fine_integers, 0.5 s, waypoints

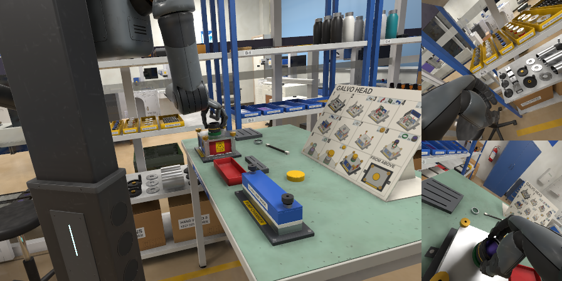R 467 -187 129, -1 0 -100, 24 -97 0, 49, tips 16 13 124, 26 78 125, 6 78 125, -14 43 57. L 300 375 88, 0 -1 -100, -71 -70 1, 12, tips 16 -32 123, 25 -61 124, 6 -61 125, -13 -40 67. Base. Camera -589 -522 377, 91 31 -28, 30 -95 -8
46683,-18669,12901,31159,3718,-89,4872,1624,1275,12352,2633,7750,12477,560,7845,12501,-1357,4298,5670,30050,37486,8833,28874,-12087,90,1242,1644,-3215,12318,2479,-6111,12415,560,-6103,12453,-1307,-3984,6654,0,0,0

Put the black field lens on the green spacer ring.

46694,-18546,12849,28251,13745,-94,5659,1654,1049,12355,2639,8321,12480,560,8339,12505,-1357,4198,6119,30074,37508,8817,28871,-12086,84,1238,1642,-3226,12318,2461,-6118,12413,560,-6109,12450,-1320,-3983,6664,3,0,6
